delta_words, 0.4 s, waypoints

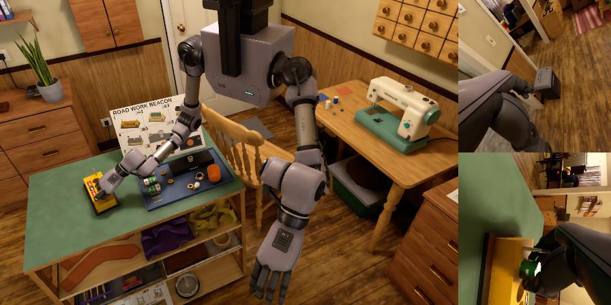R -607 984 916, -72 66 21, -29 -1 -96, 26, tips 16 27 125, 22 68 126, 5 68 125, -12 43 56, -28 40 50. L 59 655 354, 0 100 0, 57 0 82, 96, tips 15 12 123, 26 -105 124, 5 -106 125, -16 -106 122, -40 -102 103. Base. Camera 1050, -3 65 76, 100 5 0

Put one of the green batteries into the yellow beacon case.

R right 0 open 2t500499500i500501500m500501500r500500500l500500500 B500500500
